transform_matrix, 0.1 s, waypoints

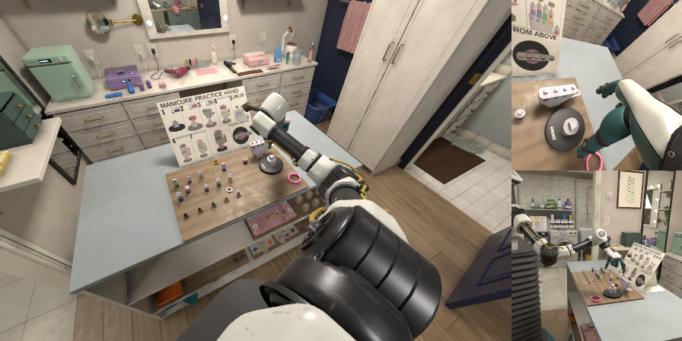R 438 -613 179, 0 0 -100, 40 -92 0, 96, tips 15 -12 123, 24 105 124, 6 106 125, -10 40 66, -21 39 60. Base. Head -48 46. Camera 55 -66 677, 45 -51 -73, -74 -67 1
matrix: 0.918 0.397 0.004 0.438 0.397 -0.918 -0.001 -0.613 0.003 0.002 -1.000 0.179; gripper: 0.096; thumb: 0.015 -0.012 0.123; index: 0.024 0.105 0.124; middle: 0.006 0.106 0.125; ring: -0.010 0.040 0.066; little: -0.021 0.039 0.060
base: 0.000 0.000 0.000
head: -0.836 0.799

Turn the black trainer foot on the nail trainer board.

matrix: 0.923 0.386 -0.003 0.437 0.386 -0.923 0.002 -0.612 -0.002 -0.003 -1.000 0.173; index: 0.023 0.106 0.124
head: -0.833 0.799
